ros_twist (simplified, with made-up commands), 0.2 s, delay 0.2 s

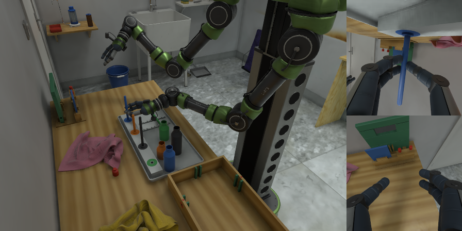R 574 -561 247, 69 -12 -71, -17 -99 0, 56, tips 0 -37 145, 12 36 147, -12 36 147. L 557 -263 92, 76 -59 -29, 61 79 -2, 3, tips 0 10 144, 12 -10 146, -12 -10 146. Base. Camera 791 755 786, -35 -74 -58, -90 43 0

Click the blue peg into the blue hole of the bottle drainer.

right_twist: {linear: {x: 0.002, y: -0.001, z: -0.002}, angular: {x: 0.00, y: 0.00, z: 0.00}}
right_gripper: {position: 0.057}
right_thumb: {thumb_x: 0.000, thumb_y: 0.000, thumb_z: 0.000}
right_index: {index_x: 0.000, index_y: 0.000, index_z: 0.000}
right_middle: {middle_x: 0.000, middle_y: 0.000, middle_z: 0.000}
left_twist: {linear: {x: 0.002, y: -0.001, z: 0.030}, angular: {x: 0.00, y: 0.00, z: 0.00}}
left_gripper: {position: 0.000}
left_thumb: {thumb_x: 0.000, thumb_y: 0.000, thumb_z: 0.000}
left_index: {index_x: 0.000, index_y: 0.000, index_z: 0.000}
left_middle: {middle_x: 0.000, middle_y: 0.000, middle_z: 0.000}
cmd_vel: {linear: {x: 0.000, y: 0.000}, angular: {z: 0.00}}
